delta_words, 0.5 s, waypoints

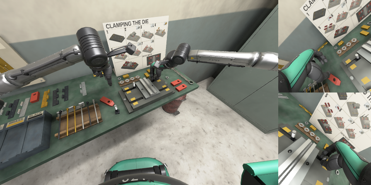R 98 371 428, 0 100 0, -52 0 85, 1, tips 15 38 124, 25 54 126, 6 54 125, -10 43 56, -22 42 51. L -137 295 325, -1 100 -1, 39 0 -92, 31, tips 15 -24 124, 24 -69 125, 6 -70 125, -10 -41 66, -21 -39 59. Base. Camera 428, 1 76 65, 100 -1 0

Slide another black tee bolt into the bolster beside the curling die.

R left 13 up 1 near 6 tipaway 0 close 1t501510497i498493497m500496498r500500500l501500501 L right 0 open 1t500500500i500500500m500500500r500500500l500500500 B500500500
